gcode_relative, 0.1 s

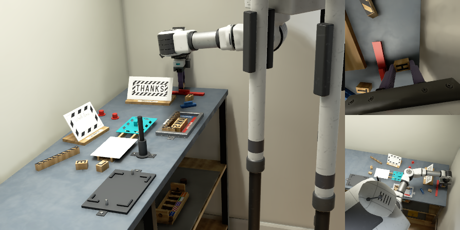R 837 -26 32, 0 0 -100, 74 -67 0, 35. Base. Camera -885 1020 681, 81 -46 -37, -52 -85 -6

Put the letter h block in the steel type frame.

G91 G1 X-10.2 Y5.3 Z11.6 A0.0 B0.0 C2.5 S22.8
